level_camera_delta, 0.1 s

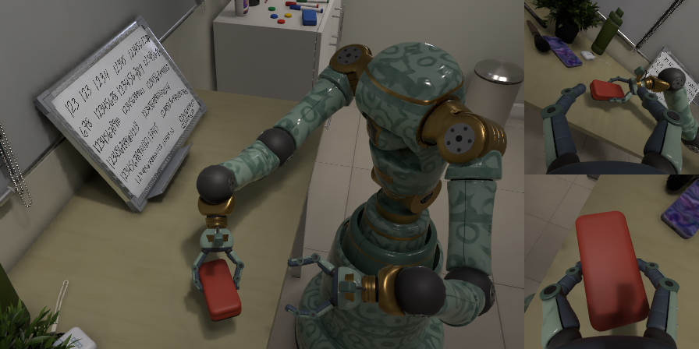R -73 640 485, 2 73 -69, -98 -12 -16, 48, tips 0 -32 96, 0 27 96. L 46 539 410, -97 16 18, 6 -54 84, 52, tips 0 32 96, 0 -31 97. Camera 711, 0 63 77, 100 -1 0

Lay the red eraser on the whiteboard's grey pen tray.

R500499500500500500485t500525494i500467488 L500500500500500500501t500500500i500499500
